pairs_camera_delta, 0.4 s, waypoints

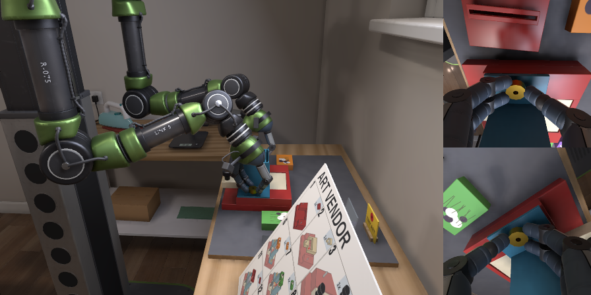R 83 104 843, 18 83 53, -79 -20 58, 16, tips 0 -18 144, 12 15 146, -12 16 146. L 109 36 1001, -1 98 17, 97 5 -22, 15, tips 0 17 144, 12 -15 146, -12 -16 146. Base. Camera 506, -5 -92 -39

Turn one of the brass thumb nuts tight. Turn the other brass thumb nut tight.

R: position x=+1 y=+0 z=+1 rotation rx=-0.7 ry=-13.5 rz=-5.6 grip=+5 thumb thumb_x=+0 thumb_y=-4 thumb_z=+0 index index_x=+0 index_y=+3 index_z=+0 middle middle_x=+0 middle_y=+4 middle_z=+0 | L: position x=+0 y=+0 z=+0 rotation rx=-0.7 ry=-13.5 rz=-5.6 grip=+5 thumb thumb_x=+0 thumb_y=+4 thumb_z=+0 index index_x=+0 index_y=-3 index_z=+0 middle middle_x=+0 middle_y=-3 middle_z=+0 | base forward=+0 left=+0 turn_left=+0.0
